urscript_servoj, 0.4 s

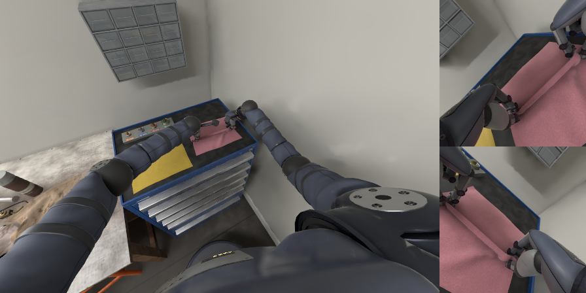R joints 36 24 -18 69 34 -62 -6, 670 -289 976, 0 0 -100, 98 21 0, 0, tips 15 38 125, 25 50 125, 6 51 126, -10 42 57, -22 41 52. L joints 66 -6 -86 47 34 -57 62, 660 -93 976, 1 0 -100, -99 10 -1, 0, tips 15 -37 125, 24 -49 125, 7 -49 126, -10 -41 57, -21 -41 52. Torso joints 872. Base. Head -20 52. Camera 119 -25 1577, 58 -21 -79, -34 -94 0
servoj([0.6282, 0.4182, -0.3179, 1.2004, 0.5889, -1.0827, -0.0992]) # right
rq_move(255) # right
set_thumb([0.015, 0.038, 0.125]) # right
set_index([0.025, 0.050, 0.125]) # right
set_middle([0.006, 0.051, 0.126]) # right
set_ring([-0.010, 0.042, 0.057]) # right
set_little([-0.022, 0.041, 0.052]) # right
servoj([1.1439, -0.1108, -1.4994, 0.8178, 0.5992, -0.9867, 1.0790]) # left
rq_move(255) # left
set_thumb([0.015, -0.037, 0.125]) # left
set_index([0.024, -0.049, 0.125]) # left
set_middle([0.007, -0.049, 0.126]) # left
set_ring([-0.010, -0.041, 0.057]) # left
set_little([-0.021, -0.041, 0.052]) # left
set_torso([0.872])
set_base([0.000, 0.000, 0.0000])
set_head([-0.3490, 0.9063])

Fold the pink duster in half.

servoj([0.6326, 0.4187, -0.3180, 1.1942, 0.5913, -1.0858, -0.1028]) # right
set_thumb([0.017, 0.056, 0.118]) # right
set_index([0.022, 0.041, 0.122]) # right
set_middle([0.006, 0.044, 0.122]) # right
set_ring([-0.011, 0.043, 0.056]) # right
set_little([-0.021, 0.041, 0.052]) # right
servoj([1.1454, -0.1145, -1.4972, 0.8078, 0.6035, -0.9858, 1.0721]) # left
set_thumb([0.016, -0.056, 0.119]) # left
set_index([0.021, -0.040, 0.122]) # left
set_middle([0.005, -0.040, 0.122]) # left
set_ring([-0.010, -0.044, 0.056]) # left
set_little([-0.021, -0.042, 0.051]) # left
set_base([0.000, 0.000, -0.0006])
